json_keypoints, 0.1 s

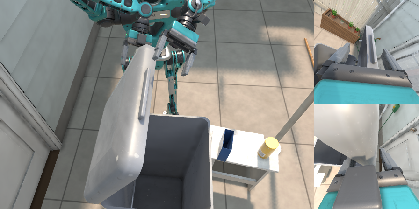R 409 -128 1201, 73 -33 -61, -5 -90 43, 79. L 583 -20 1363, 83 -49 -27, -30 -80 52, 94. Camera 1102 -142 1919, -56 8 -82, 17 99 -2
{"right": {"points": [321.5, -88.8, 1273.4, 411.1, -83.2, 1179.6, 406.2, -172.6, 1221.8]}, "left": {"points": [483.5, 39.2, 1395.5, 565.8, -65.0, 1392.6, 599.9, 25.9, 1332.8]}}

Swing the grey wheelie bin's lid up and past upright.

{"right": {"points": [314.6, -144.6, 1291.9, 407.6, -131.6, 1202.5, 398.7, -224.1, 1233.6]}, "left": {"points": [479.9, 81.4, 1391.7, 562.1, -22.8, 1385.9, 595.8, 69.3, 1327.9]}}
